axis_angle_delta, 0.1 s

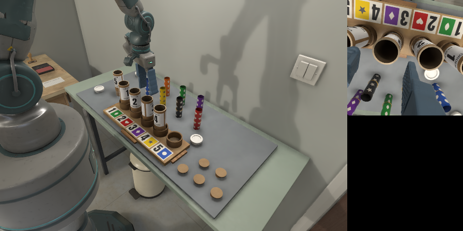R 423 159 201, 0 1 -100, -22 98 1, 64. Base. Camera 191 -571 667, 35 69 -63, 90 -43 3

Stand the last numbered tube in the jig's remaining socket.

position: -1.1 5.6 -0.3; rotation: 0.94 0.34 0.07 0.5
base: 0.0 0.0 0.0
